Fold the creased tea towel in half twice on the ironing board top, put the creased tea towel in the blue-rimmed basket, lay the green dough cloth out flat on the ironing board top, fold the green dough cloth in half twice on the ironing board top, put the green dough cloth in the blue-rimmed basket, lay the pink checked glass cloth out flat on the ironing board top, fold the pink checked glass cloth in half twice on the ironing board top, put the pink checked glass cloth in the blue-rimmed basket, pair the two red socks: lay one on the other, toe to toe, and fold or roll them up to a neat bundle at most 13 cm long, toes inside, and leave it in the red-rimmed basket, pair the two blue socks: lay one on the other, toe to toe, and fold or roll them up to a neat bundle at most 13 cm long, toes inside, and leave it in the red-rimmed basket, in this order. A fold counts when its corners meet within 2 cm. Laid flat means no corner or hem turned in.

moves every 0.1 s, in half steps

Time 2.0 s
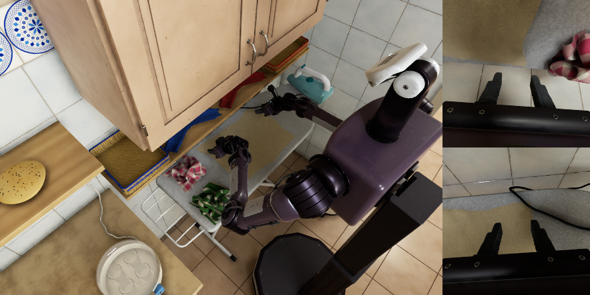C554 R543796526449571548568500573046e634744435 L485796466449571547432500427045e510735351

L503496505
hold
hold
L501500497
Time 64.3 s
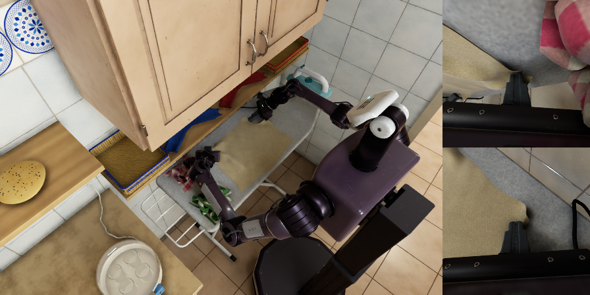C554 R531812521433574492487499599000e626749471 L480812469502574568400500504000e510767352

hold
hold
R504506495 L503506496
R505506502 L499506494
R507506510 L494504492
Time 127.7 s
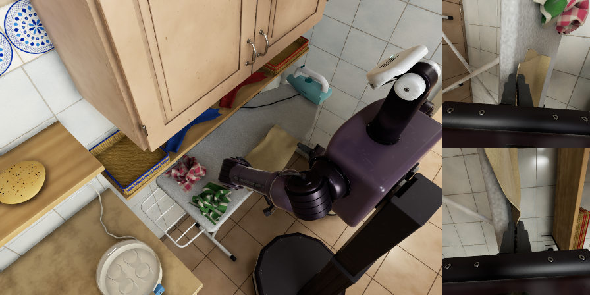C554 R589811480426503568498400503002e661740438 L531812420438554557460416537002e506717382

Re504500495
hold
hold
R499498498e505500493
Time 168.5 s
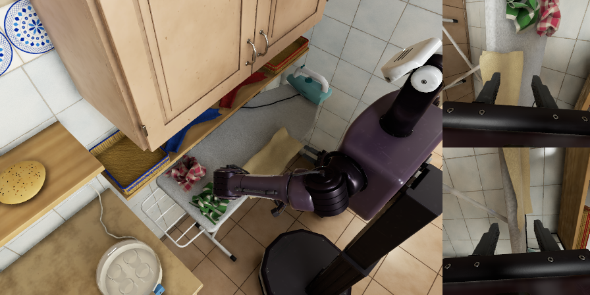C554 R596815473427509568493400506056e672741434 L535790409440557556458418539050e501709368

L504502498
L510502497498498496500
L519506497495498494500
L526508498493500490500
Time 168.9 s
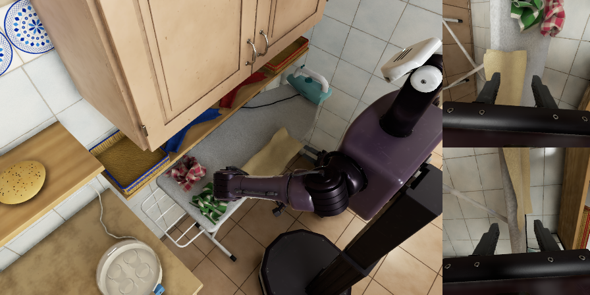C554 R596815473427509568493400506056e672741434 L538791409441560554455420540050e502710367

L531510500492500488500
L539512498490500485500
L546514497489500483500
L552512501487502480500
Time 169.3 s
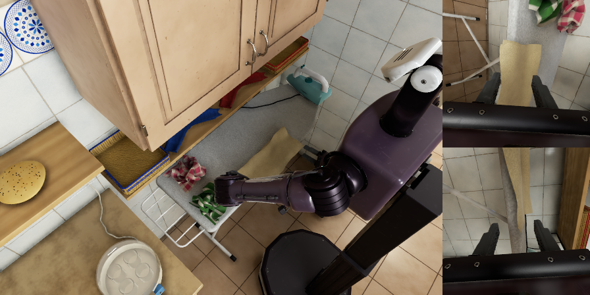C554 R596815473427509568493400506056e672741434 L546794409448570549447429546050e503714364

L559510501486502478500
L564508501487502475500
L565506505487504471500
L567502508488506468500
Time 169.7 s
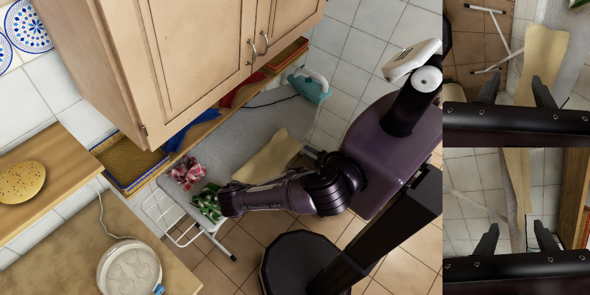C554 R596815473427509568493400506056e672741434 L560796410464584541435446554050e506720358

L569496512488508468500
L568488515492510466500e520526460
L565482518495510464500e517522458
L561476523498510465500e519522459
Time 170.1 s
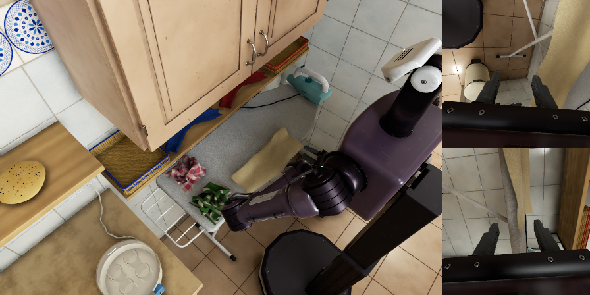C554 R596815474427509568493400506056e672741435 L575794414490593536428468562050e510726349

R499498498 L553470529502510465500e520522456
L544464534507510465500e521522453
L532458540510510468500e525520452
L518452545516506469500e526518451
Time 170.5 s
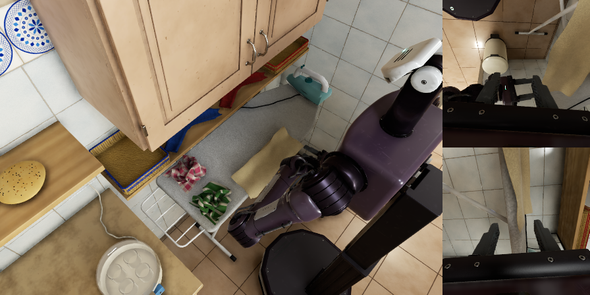C554 R596815474427509568493400506056e672741435 L585786422517590539427485567050e516732339

L505448549519504472500e528518450
L490446550524500477500e534518451
L474446551526498480500e537514450
L457448547528494484500e539512449
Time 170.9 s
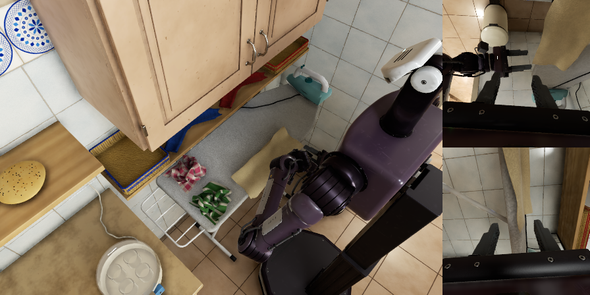C554 R596815474427509568493400506056e672741435 L582775433534578553425488565050e523736329

L440450542529492487500e539510449
L425454534529490492500e540506451
L412458525530488498500e542502450
L401464512529486503500e543500447
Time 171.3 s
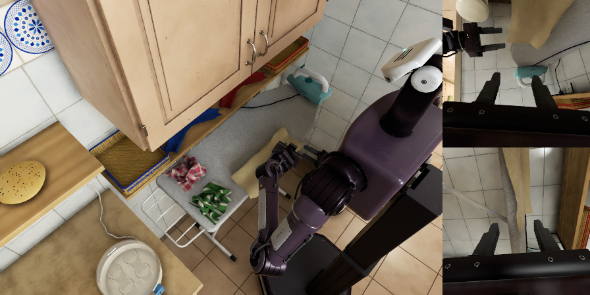C554 R596815474427509568493400506056e672741435 L566765442534561571420479556050e532737318

L394468498527484509500e543496449
L388472487527484513500e543492449
L385476473524484517500e542488450
L382478462522484520500e540484451
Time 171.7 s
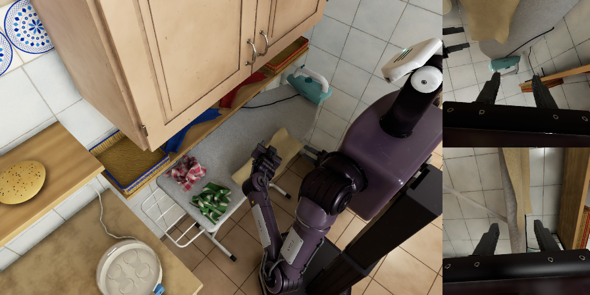C554 R596815474427509568493400506056e672741435 L541758439520548585417462541050e541735306

L383478452519484524500e539482453
L388480443515484529500e538480456
L395478435512484532500e536476457
L401476429510486533500e535474458
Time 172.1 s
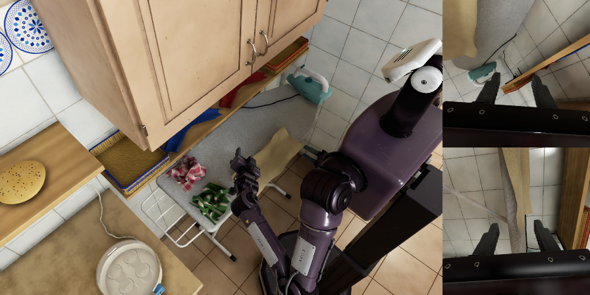C554 R596815473427509568493400506056e672741435 L515754426500540592424440526050e549730295

L408474426508488534500e532474461
L416472424505490536500e529472465
L425470424502490535500e528470468
L433470426499492534500e526470471
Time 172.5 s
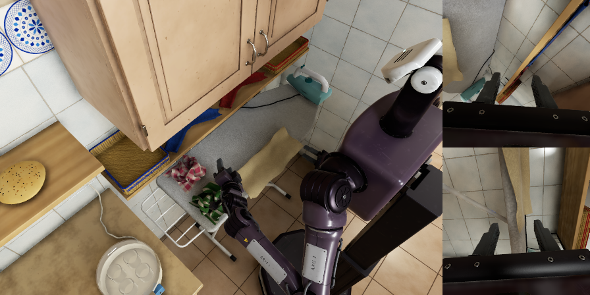C554 R596815473427509568493400506056e672741435 L496748409483533593441421517050e556723287

L441468429499494534500e522470473
L449466432498496532500
L459466438496496531500
L465466444495498530500
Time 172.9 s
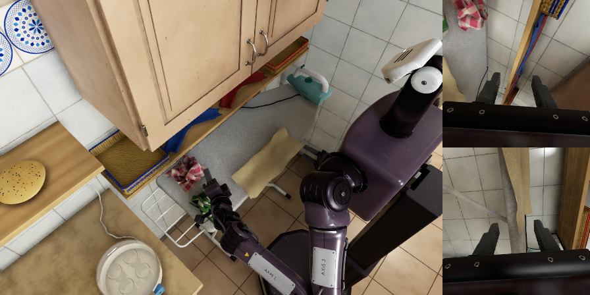C554 R596815473427509568493400506056e672741435 L484740394471530591462409518050e561717281

L470468450496498527500e513472482
L476470456495498525500e512474483
L481472463495500521500e511478486
L486476469496500518500e508482489
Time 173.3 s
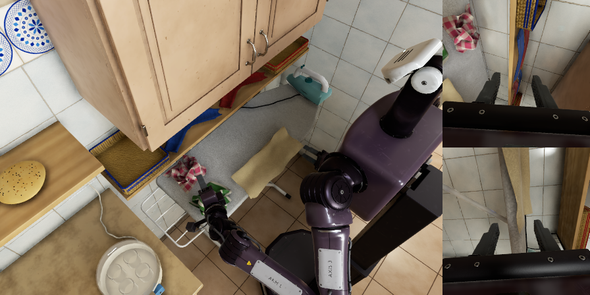C554 R596815473427509568493400506056e672741435 L478734384466527590480404521050e563711278

L489480474497500515500
L493484481497500513500
L495488487497500508500
L498492492500500504500
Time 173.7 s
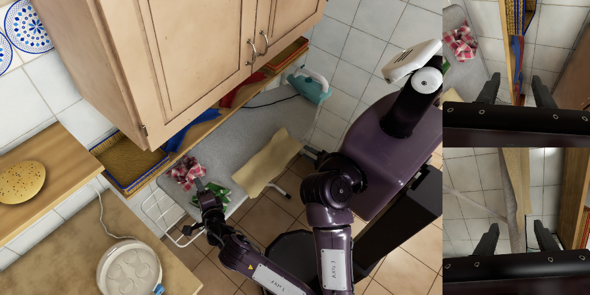C554 R596815473427509568493400506056e672741435 L475730379463526589489404524050e565709276

hold
L502498499500500500500
hold
hold
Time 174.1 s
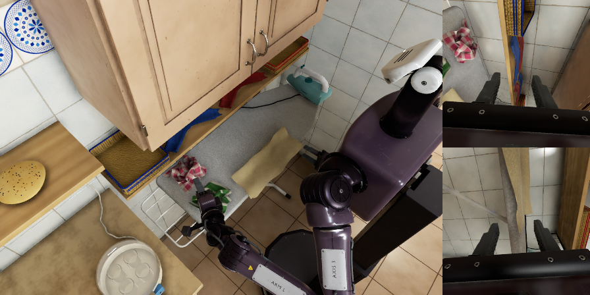C554 R596815473427509568493400506056e672741435 L475730379463526589490403524050e565709276

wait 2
L504498500
L505498502
L505498502
hold
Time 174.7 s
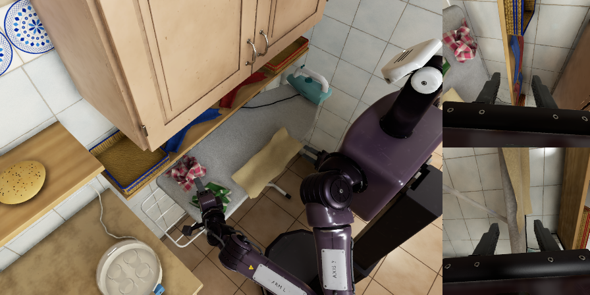C554 R596815473427509568493400506056e672741435 L476730379463526589490403524050e565709276

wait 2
L502500499
R502498499e507502505 L502506499e499504498
Re515506512 L503512501e499512498
Re520510517 L504520500e499520498
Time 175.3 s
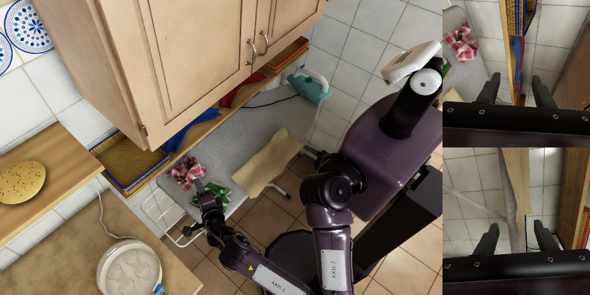C554 R596815473427509567493400506056e673742436 L476732379463526589490403524050e565710276

R503498501e522512520 L504524500e500526500
Re523514522 L503528501e500532500
Re525516523 L502532499e498536501
Re525518523 L502536499e500540500
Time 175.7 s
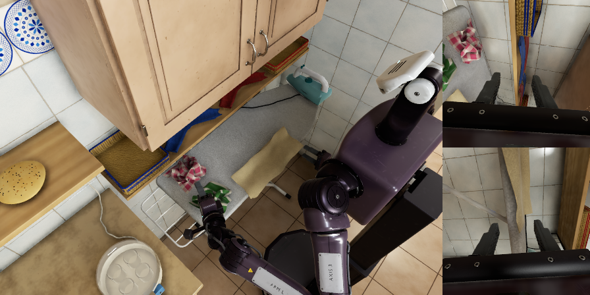C554 R596815473427509568493400506056e679745441 L476739379463526589490403524050e565717276

Re523518522 L502538499e500540500
Re520518521 L502538499e500540500
Re519518520 L502536499e500538500
Re516518519 L503534501e500536500
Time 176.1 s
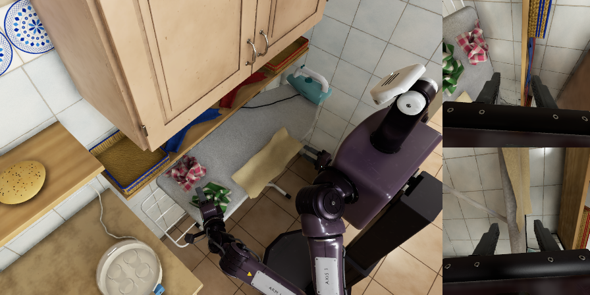C554 R596815473427509568493400506056e683749446 L476748379463526589490403524050e565726276

R502500499e514516515 L503530501e500532500
Re511514512 L502526499e500528500
Re509512509 L502520499e500522500
L502514499e500514500
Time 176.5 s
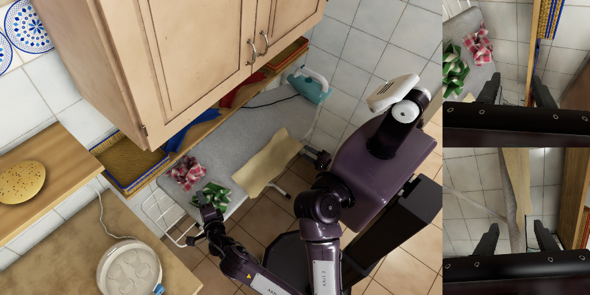C554 R596815473427509568493400506056e686752448 L476754379463526589490403524050e565732276

L504508498e500508500
hold
hold
hold
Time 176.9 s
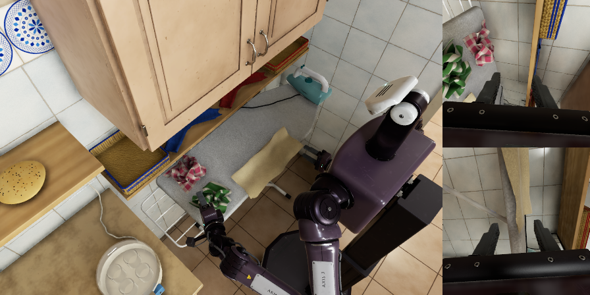C554 R596815473427509568493400506056e687752449 L476755379463526589490403524050e565733276

hold
R502500499496500505500 L500498500e502506504
R502500499493500508500e506500490 L499494498e504512507
R504500498489502510500 L501494497e505516509
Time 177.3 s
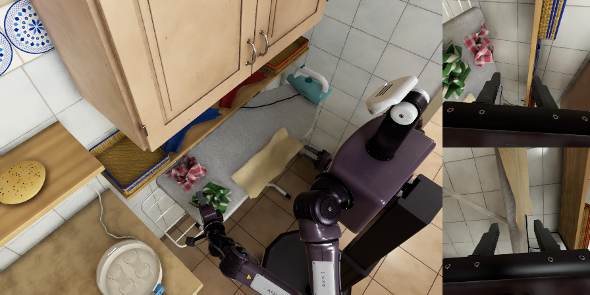C554 R596815473427509567497400509056e687752448 L475754379463526589490403524050e565734277

R505500497488502511500e514500479 L503494496e505516509
R504498500485502514500 L501490497e503514510
R505498497482502518500e515498477 L501490497e500514509
R505500497480502519500e516498474 L499490498e500514509
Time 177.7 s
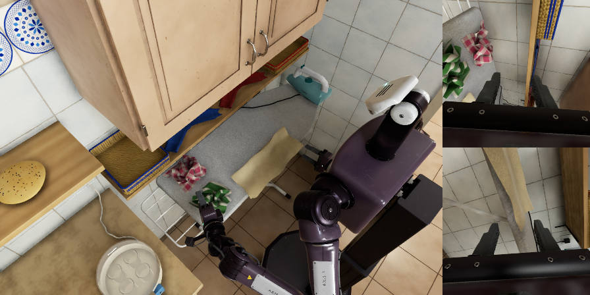C554 R597815473427508568509403522056e690752444 L475753379463526589490403524050e566738279

R505500497479502520500 L498488496e500514509
R504498500477502521500 L498486496e500514509
R505498497475502522500 L499486498e498514510
R505498497477502521500 L499488498e498514510
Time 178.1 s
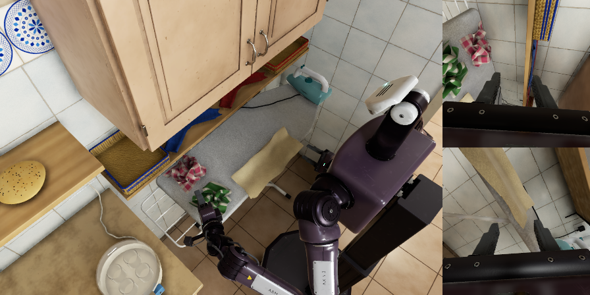C554 R598815473426509567525411539056e692751442 L474750378463526589490403524050e566741281

R504500500477504521500 L501488497e498512510
R504500500478504523500 L500488496e498506505
R504500500478502523500 L498486496
R504498498477502521500 L498488496
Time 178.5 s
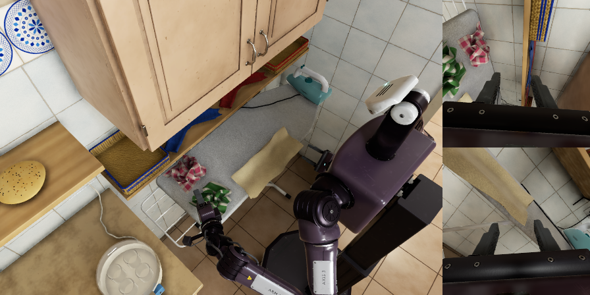C554 R598815473427508567540425553056e693751440 L474747377463526589490403524050e566742282

R504498498477502521500 L501488497
R504500500477502521500 L501488497
R504500500477502521500 L498486496
R504498498477504521500 L498486496
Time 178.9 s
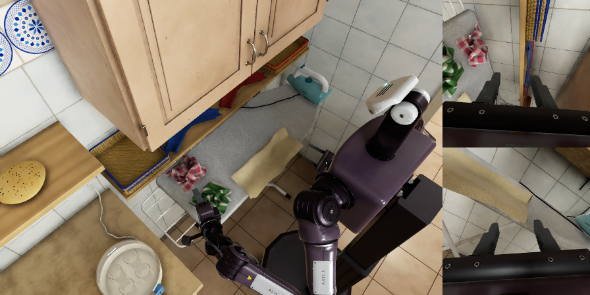C554 R599815473426509567552443564056e694751439 L473745377463526589490403524050e565742282

R504498498477504521500 L501488497
R502500499478502523500 L501488497
R503500501478502523500 L498488496
R503500501477502521500 L499488498
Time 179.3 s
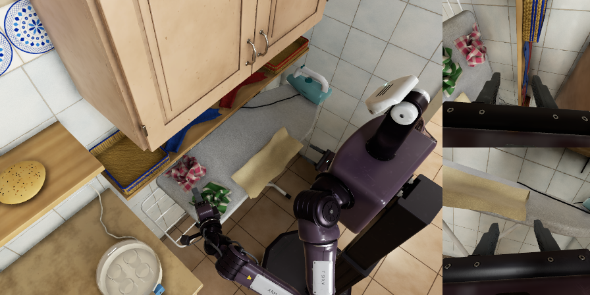C554 R599815473427508567561465571056e694751438 L473742376463526589490403524050e564742281

R502500499477502521500 L499488498
R502498499477504521500 L500488496
R502498499477504521500 L500488496
R504500498477502521500 L501488497
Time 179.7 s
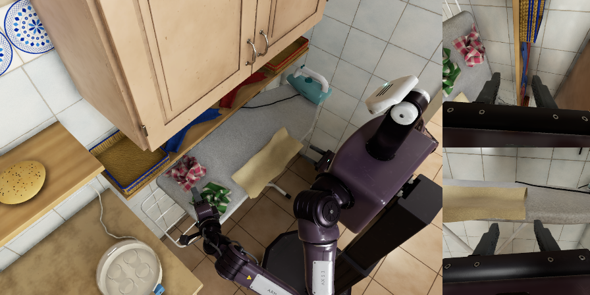C554 R599814472427509568567489574056e695751436 L472740376463526589490403524050e563741281

R504500498479502520500 L499488498
R503500501488502513500
hold
hold
R500498500500500500500
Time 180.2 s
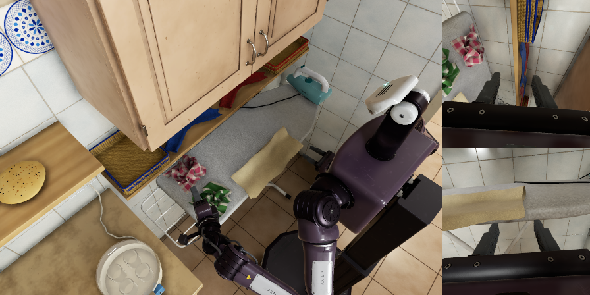C554 R600815473427508568568500573056e695751435 L472739376463526589490403524050e562741281

hold
R502500499498500501500
R502500499489500510500 L502494499
R503500501480502519500 L501488497
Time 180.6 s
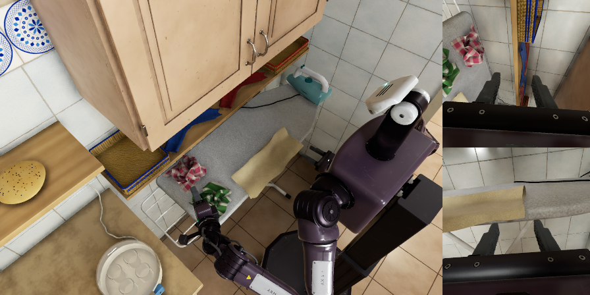C554 R599815472427509567568505573056e696751435 L472739376463526589490403524050e562741281

R503500501477502521500 L501486497
R500500500477502521500 L501488497
R500500500477504521500e500502500 L499488498
R501500502477504521500 L499488498
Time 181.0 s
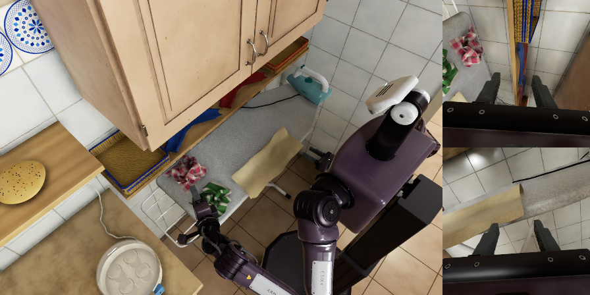C554 R599815473427509568567529569056e696751434 L472736375463526589490403524050e561741280

R501500502478502523500 L501488497
R502500499478502523500 L501488497
R501500502477502521500 L501488497
R501500502477502521500 L501488497
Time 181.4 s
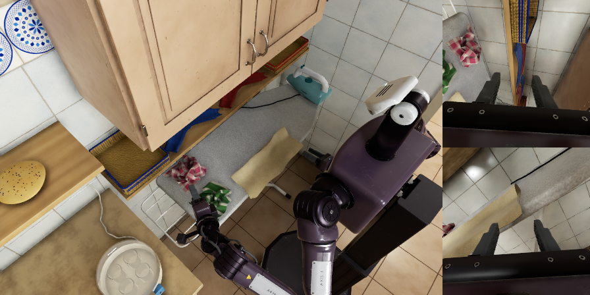C554 R599815473427508567561551560056e696751433 L471734374463526589490403524050e560740280

R501500502477502521500 L499488498
R501500502477504521500 L499488498
R498500501477504521500 L499488498
R498500501478502523500 L501488497
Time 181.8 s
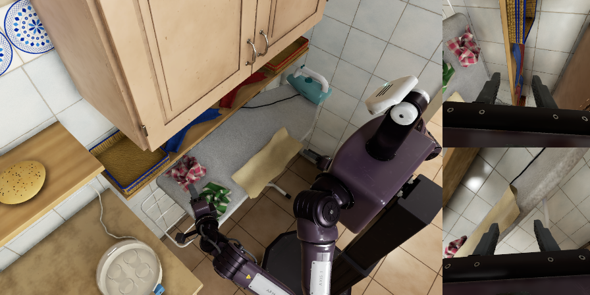C554 R599815473427509568553570548056e696751431 L471731374463526589490403524050e559740280

R501500502478502523500 L501488497
R501502502477502521500 L502488499
R499502503477502521500 L502488499
R499502503477502521500e497500499 L499488498
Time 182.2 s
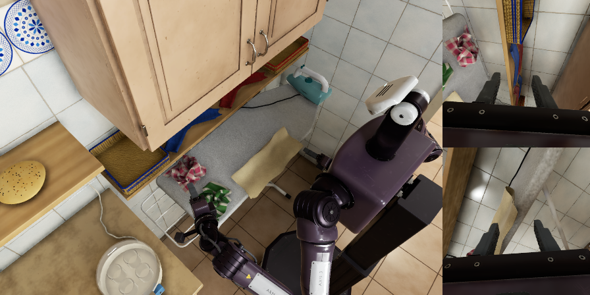C554 R598815474427508567540586533056e697751430 L470729374463526589490403524050e558739280

R500500504477504521500 L499488498
R500500504477504521500 L501488497
R499502503477502521500 L501488497
R499500503478502523500 L502488499
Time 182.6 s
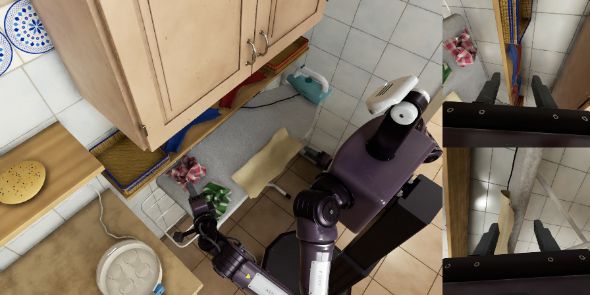C554 R598816475427509567526595516056e696751429 L470726373463526589490403524050e556739279

R499500503479502520500 L502490499
R499500503481502516500 L501490497
R499502503485502514500 L501492497
R501502502487502514500 L502492499
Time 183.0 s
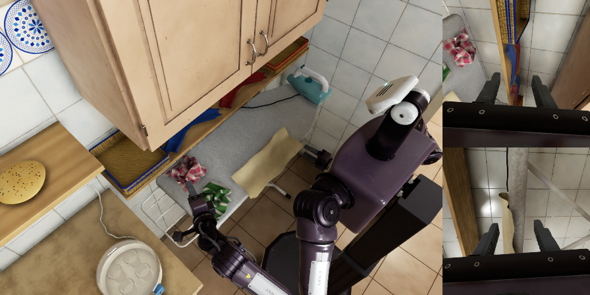C554 R597816475427508567512599501056e696752427 L470725373463526589490403524050e556738279

R501500502488502511500
R500500500491500509500 L502494499
R500500500496500505500
hold
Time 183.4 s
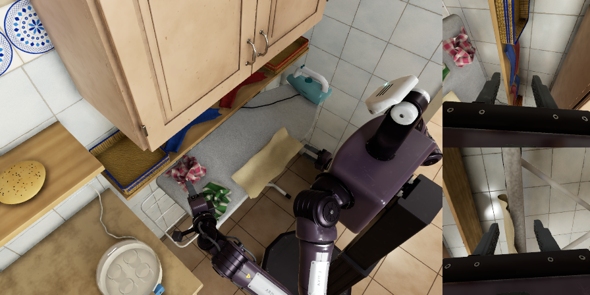C554 R597816476427508567506600494056e696752426 L470724373463526589490403524050e555738279

hold
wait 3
R503500501
R504500503
hold
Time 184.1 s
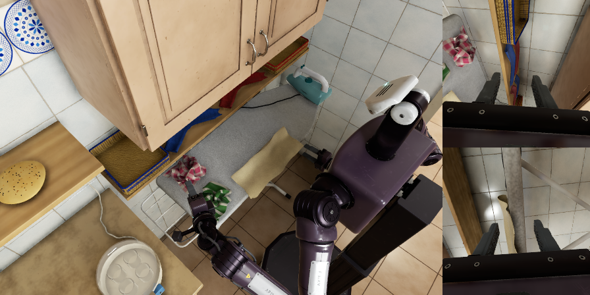C554 R597816476427509567506600494056e696752426 L470724373463526589490403524050e555738279

hold
hold
R491498505
R482496509500500500494
R480494513e491508513
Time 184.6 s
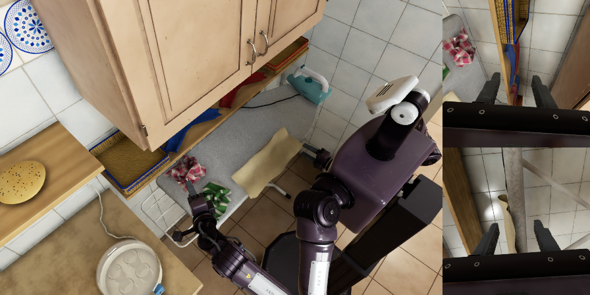C554 R595816477427508567506600494056e695753427 L470724373463526589490403524050e555738279

R478494514
R477494512
R480496510 L503498501
R490498507
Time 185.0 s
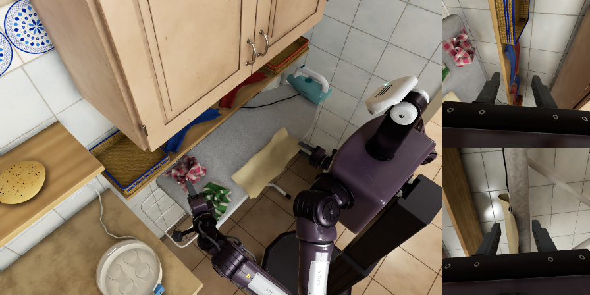C554 R590815480427509567506600494050e693755429 L470724373463526589490403524050e555738279

hold
hold
hold
R502490499500500500496
R502482499500500500491
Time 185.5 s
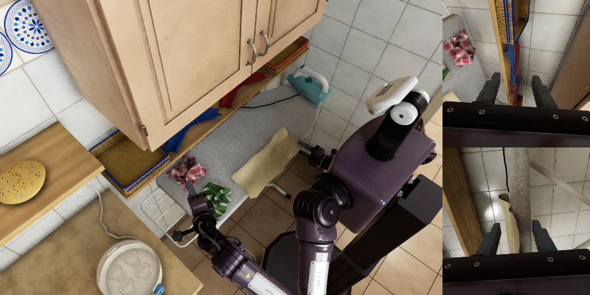C554 R590814480427509567506600494050e693754429 L470724373463526589490403524050e555738279

R502482499
R502480499500500500487
R503480501
R503480501501500502495
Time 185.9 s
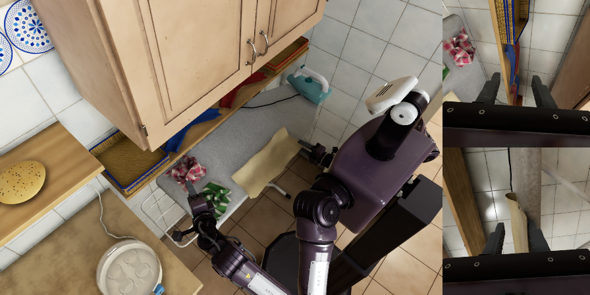C554 R590810480427509567507600494037e695752430 L470724373463526589490403524050e555738279

R500480500
R500482500
R502488499
hold
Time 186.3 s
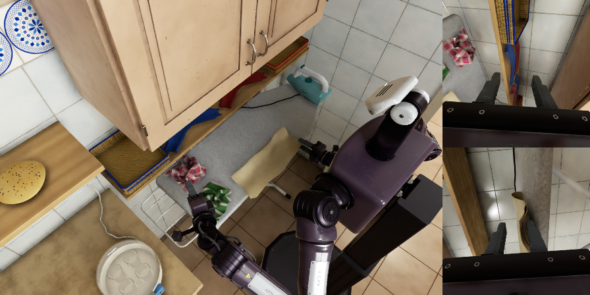C554 R589806480427508567506600494032e697751431 L470724373463526589490403524050e555738279

hold
hold
R497500504
R495500507
R492500511
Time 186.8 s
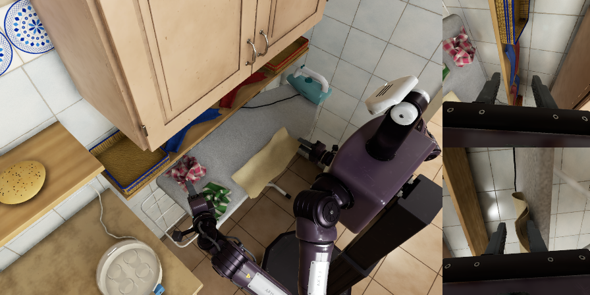C554 R589806481427508567506600494032e696751431 L470724373463526589490403524050e555738279

R490500512
R490498512
R491498509
R491500509
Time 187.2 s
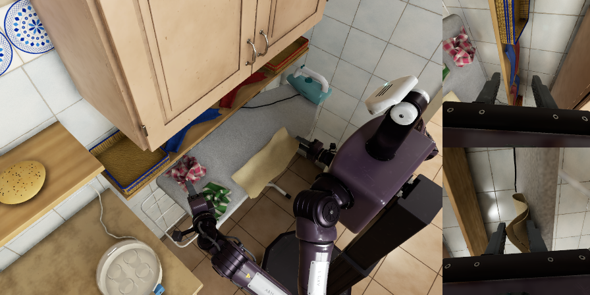C554 R586806483427508567506600494032e695753432 L470724373463526589490403524050e555738279

R490500512
R488498513
R489498510
R491500509
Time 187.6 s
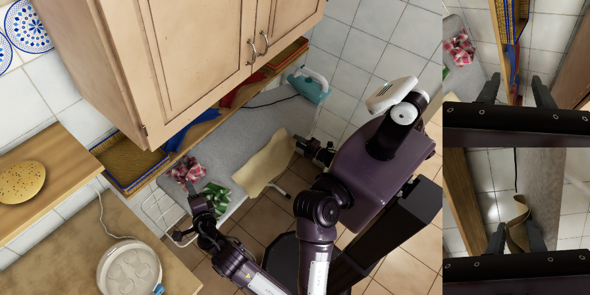C554 R583806486427508567506600494032e693754433 L470724373463526589490403524050e555738279

R489500510e492504511
R491500509
R495500507
R498498505
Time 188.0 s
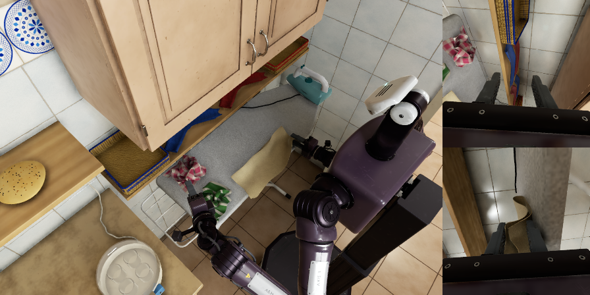C554 R581806488427508567506600494032e691755434 L469724373463526589490403524050e555738279

hold
hold
hold
R506498495
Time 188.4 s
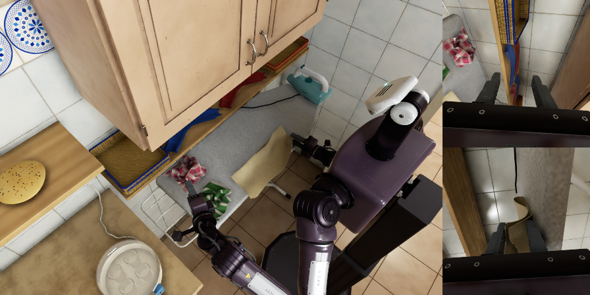C554 R581806488427508567506600494032e691755434 L470724373463526589490403524050e555738279

R509498491
R512498489
R515498490
R514498488
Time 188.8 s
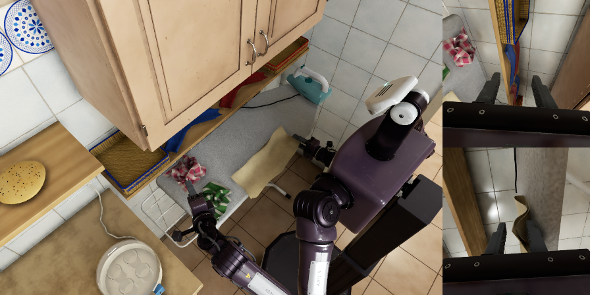C554 R583806486427508568506600494032e693754434 L470724373463526589490403524050e555738279

R514498488500500500504
R512498489
R512498489
R513500491
